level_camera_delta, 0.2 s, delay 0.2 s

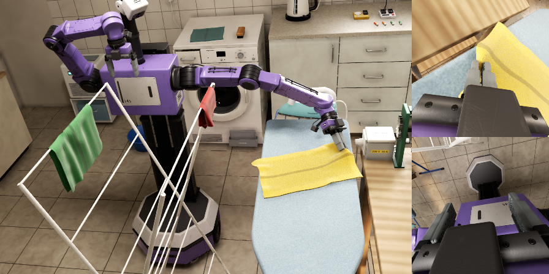R -425 749 1626, 0 100 0, -98 0 18, 94. L 436 1119 1473, 22 58 -79, -80 -35 -48, 8. Camera 2028, -7 56 83, 99 12 0

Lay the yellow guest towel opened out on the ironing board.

R500500500500500500500 L495500598508471490498
